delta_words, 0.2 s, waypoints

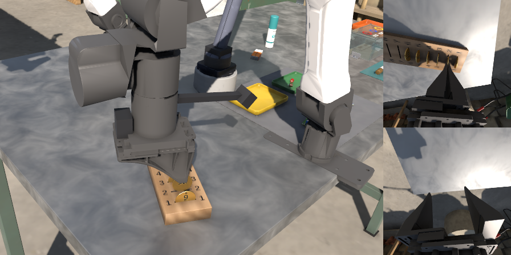R -401 285 730, 6 100 5, 76 -1 -65, 75. L 15 353 426, 1 100 1, 26 1 -96, 0. Camera 1264, 4 53 84, 100 -8 0

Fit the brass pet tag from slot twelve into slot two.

R right 0 L down 3 tipaway 0 close 1
